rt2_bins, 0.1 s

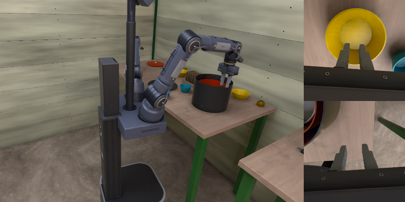R 482 -256 247, 0 0 -100, 18 -98 0, 30. L 259 774 93, 0 -1 -100, 9 -100 0, 18. Base. Camera -397 -1147 681, 37 82 -44, 92 -39 6

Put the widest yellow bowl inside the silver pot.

0 128 128 128 128 128 128 186 128 127 128 128 128 128 213 128 128 128
